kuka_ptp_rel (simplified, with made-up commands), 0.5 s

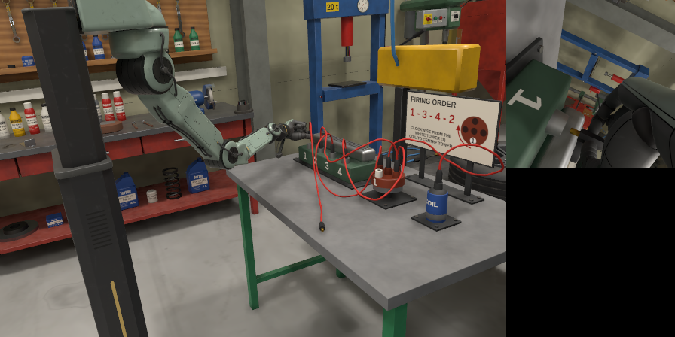R joints -30 36 58 -40 -16 -39, 860 358 138, 93 -30 -22, 32 95 6, 3, tips 24 39 128, 25 69 131, 8 54 74, -14 53 66. Torso joints 602. Base. Camera -153 -1023 575, 43 85 -32, 88 -47 -8

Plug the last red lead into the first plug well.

PTP_REL {A1 0.09, A2 0.79, A3 -0.43, A4 8.24, A5 -3.33, A6 -7.86}
GRIP(0.0)
SET_thumb({thumb_x 0.0, thumb_y -1.0, thumb_z 0.5})
SET_index({index_x -0.5, index_y 1.0, index_z 0.5})
